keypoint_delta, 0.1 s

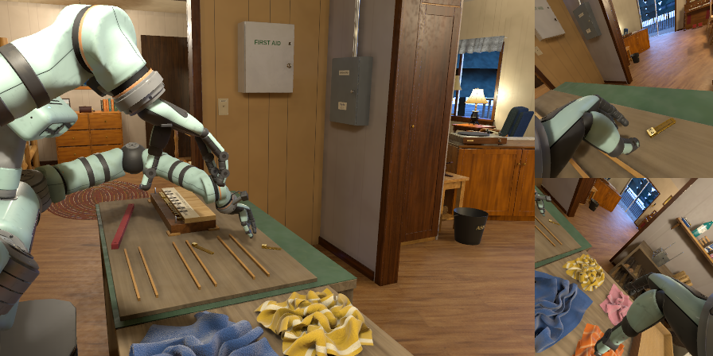R -113 136 565, 0 100 0, 92 0 40, 81, tips 13 -10 103, 18 89 104, 3 90 105. L -40 448 1207, 41 91 -10, -24 0 -97, 14, tips 12 -21 104, 13 -58 105, 5 -37 62. Base. Camera 506, 0 23 97, 100 -1 0

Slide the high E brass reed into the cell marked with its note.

R500500500 L501507500505497502503497493t500500500i500500500m500500499 B500500500
